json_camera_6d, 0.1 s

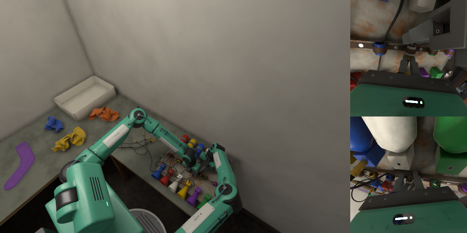R 162 357 1170, -50 70 50, 77 63 -11, 27. L 128 388 1139, 23 77 59, 79 21 -58, 10. Base. Camera 1145, 1 -65 -76
{"right": {"position": [0.162, 0.357, 1.170], "rotation": [0.391, -0.334, 0.858, 0.771, 0.628, -0.107], "gripper": 0.027}, "left": {"position": [0.128, 0.388, 1.139], "rotation": [0.573, -0.601, 0.558, 0.787, 0.212, -0.580], "gripper": 0.010}, "base": [0.000, 0.000, 0.000]}

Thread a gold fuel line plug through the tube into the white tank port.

{"right": {"position": [0.163, 0.358, 1.170], "rotation": [0.390, -0.333, 0.858, 0.771, 0.628, -0.107], "gripper": 0.027}, "left": {"position": [0.130, 0.386, 1.141], "rotation": [0.572, -0.601, 0.557, 0.787, 0.211, -0.580], "gripper": 0.000}, "base": [0.000, 0.000, 0.000]}
